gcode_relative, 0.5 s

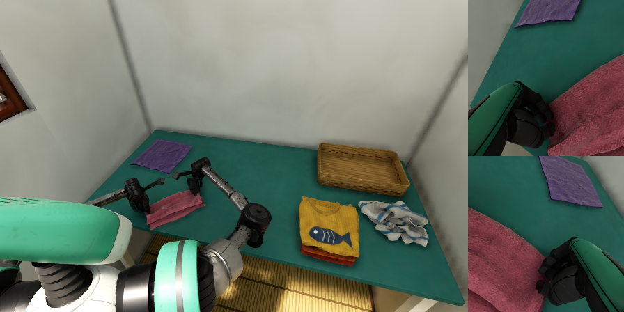R 614 -189 826, -18 2 -98, 92 36 -16, 9, tips 15 35 124, 21 59 125, 4 59 125, -13 59 122, -27 61 110. L 543 18 827, -14 -7 -99, -90 -40 15, 5, tips 15 -38 123, 21 -57 125, 4 -58 125, -13 -58 121, -28 -60 109. Base. Camera -174 -298 1651, 78 -9 -62, -14 -99 -4

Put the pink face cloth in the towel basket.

T1 G91 G1 X-0.6 Y0.1 Z-2.6 A0.0 B0.0 C0.0 S10.4
T2 G91 G1 X-0.8 Y0.1 Z-1.5 A0.0 B0.0 C0.0 S9.7
T2 M100 (thumb) -0.6 4.6 1.5
T2 M100 (index) 1.0 -2.8 0.8
T2 M100 (ring) 0.0 -5.0 0.7
T2 M100 (little) -0.3 -4.7 0.0
